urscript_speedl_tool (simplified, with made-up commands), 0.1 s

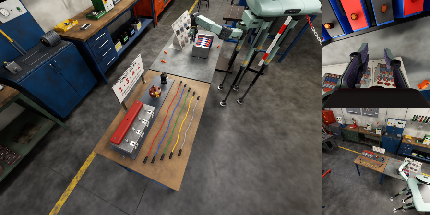R 293 853 1498, 0 100 0, -61 0 -79, 36. Base. Camera 947, -6 82 57, 100 7 0

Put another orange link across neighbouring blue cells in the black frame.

speedl(in_tool([0.000, 0.000, 0.000, 0.00, 0.00, 0.00]), a=5)
rq_move(179)
set_base([0.065, 0.114, 0.00])
